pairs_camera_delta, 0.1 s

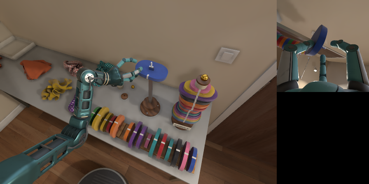R -5 -120 663, 89 -41 19, -8 -57 -82, 53, tips 0 -37 152, 29 17 152, -28 16 152. Base. Camera 1692, -6 -57 -82

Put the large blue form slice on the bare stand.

position x=+1 y=+6 z=+8 rotation rx=+0.0 ry=+0.0 rz=+0.0 grip=-3 thumb thumb_x=+0 thumb_y=+2 thumb_z=+0 index index_x=-1 index_y=-1 index_z=+0 middle middle_x=+0 middle_y=+0 middle_z=+0 | base forward=+0 left=+0 turn_left=+0.0
